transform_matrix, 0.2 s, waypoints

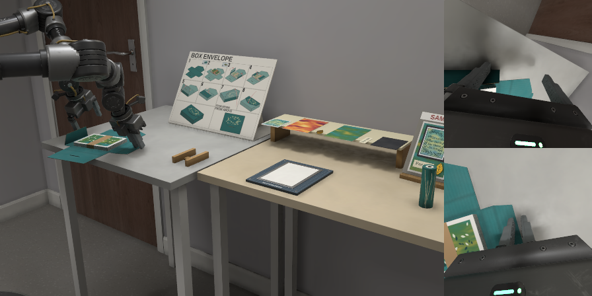R 628 -16 16, 38 22 -90, 56 -83 3, 15. L 512 250 42, 30 30 -90, 72 55 42, 110. Base. Camera 219 -1683 576, 37 87 -33, 91 -41 -3
right matrix: 0.734 0.563 0.379 0.628 0.517 -0.826 0.224 -0.016 0.440 0.032 -0.898 0.016; gripper: 0.015
left matrix: -0.621 0.722 0.304 0.512 0.782 0.546 0.300 0.250 0.051 0.425 -0.904 0.042; gripper: 0.110
base: 0.000 0.000 0.000

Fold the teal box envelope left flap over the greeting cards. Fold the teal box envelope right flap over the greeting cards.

right matrix: 0.736 0.565 0.372 0.628 0.523 -0.824 0.217 -0.016 0.429 0.035 -0.903 0.007
left matrix: -0.629 0.712 0.313 0.514 0.777 0.558 0.292 0.250 0.033 0.427 -0.904 0.040
base: 0.000 0.000 -0.001
